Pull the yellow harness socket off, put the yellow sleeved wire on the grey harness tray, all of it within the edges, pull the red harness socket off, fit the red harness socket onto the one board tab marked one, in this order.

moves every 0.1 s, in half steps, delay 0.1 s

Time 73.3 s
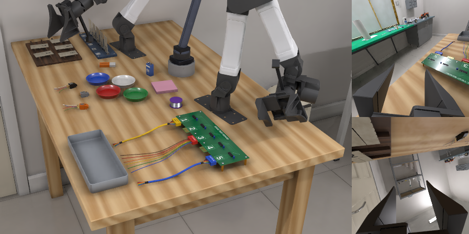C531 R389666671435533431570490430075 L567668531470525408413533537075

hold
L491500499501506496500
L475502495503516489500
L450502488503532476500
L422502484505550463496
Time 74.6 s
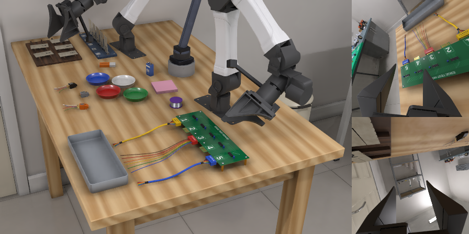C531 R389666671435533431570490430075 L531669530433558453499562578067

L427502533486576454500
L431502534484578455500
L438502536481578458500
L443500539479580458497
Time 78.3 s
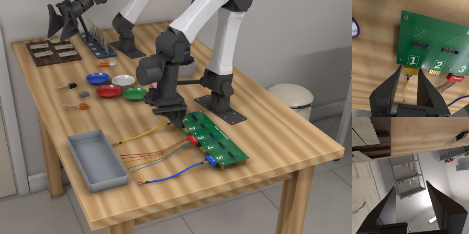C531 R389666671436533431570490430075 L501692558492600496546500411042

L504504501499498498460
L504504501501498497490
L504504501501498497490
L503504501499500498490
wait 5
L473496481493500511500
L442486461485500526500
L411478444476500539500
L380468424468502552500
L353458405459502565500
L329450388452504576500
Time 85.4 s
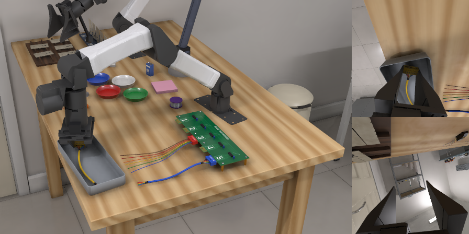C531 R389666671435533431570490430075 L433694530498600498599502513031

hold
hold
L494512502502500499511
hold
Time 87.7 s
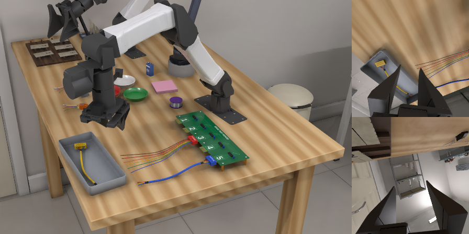C531 R389666671435533431570490430075 L461678530504600504595498469045

L596490506507544496500
L597490508507546496500
L596492506505546496500
L597492508505546496500
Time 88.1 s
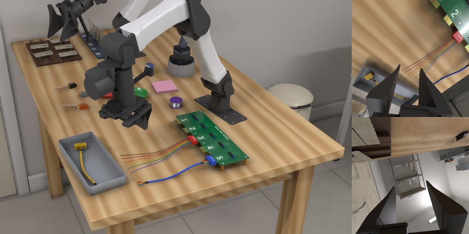C531 R389666671435533431570490430075 L477676531508600506584497445048

L597492508505546496503
L599492507505546496500
L600496506505544496500
L601510508505542496500
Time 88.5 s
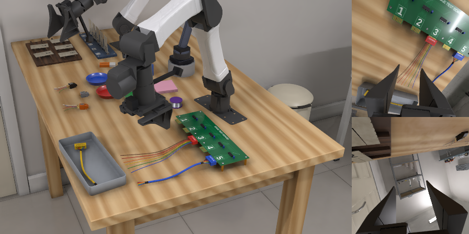C531 R389666671435533431570490430075 L494675532512599507566497425051

L596528512505536496500
L576542514503524497500
L550544514
L526530509
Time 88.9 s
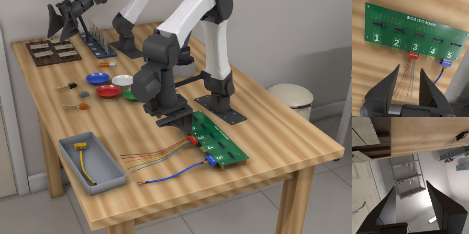C531 R389666671436533431570490430075 L509679533515599507548499412051

L512516505
hold
hold
hold
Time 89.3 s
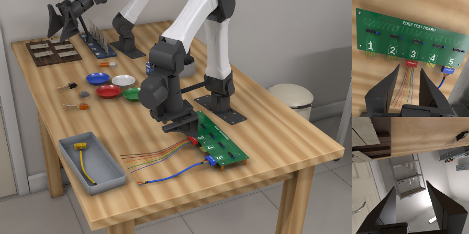C531 R389666671435533431570490430075 L512683534516598507547499412051

L504510499
L504522501499500498500
L504530499501500497500
L506534498
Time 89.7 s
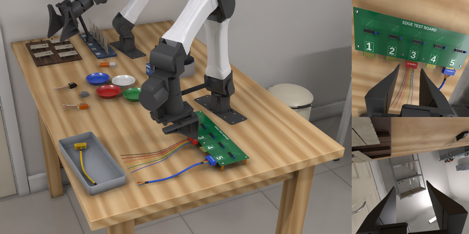C531 R389666671435533431570490430075 L513685534516598507547499412051

L506534498
L506532500
hold
L504512499
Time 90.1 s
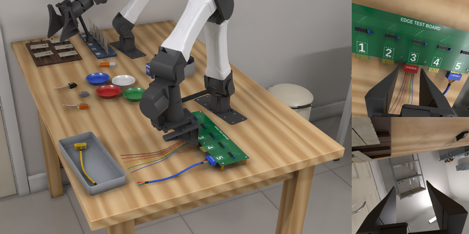C531 R389666671435533431570490430075 L513690534516598508547499412051

hold
L504504501501502497491
hold
hold
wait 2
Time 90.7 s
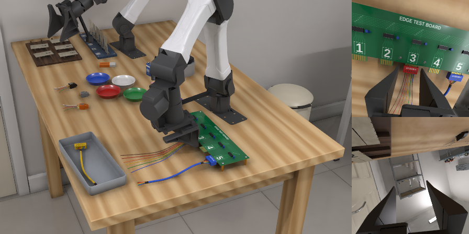C531 R389666671435533431570490430075 L513691534516598507547499412051

hold
L503504501501500497460
L503504501501500497460
L504504501499500498490
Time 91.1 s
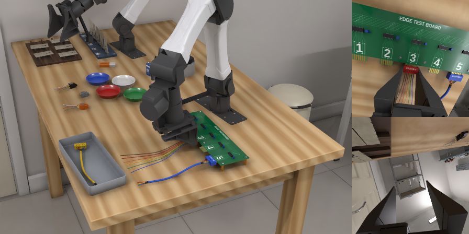C531 R389666671435533431570490430075 L513691534517598507546499411031

L504504501499500498490
L504504501501500497490
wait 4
L477502480492502509500
L452502459484502522500
L430498438474502531500
L407496418465504542500
L383494398458504553500
L360494380450506562500
L359492376449506564500
L368492384451506559500
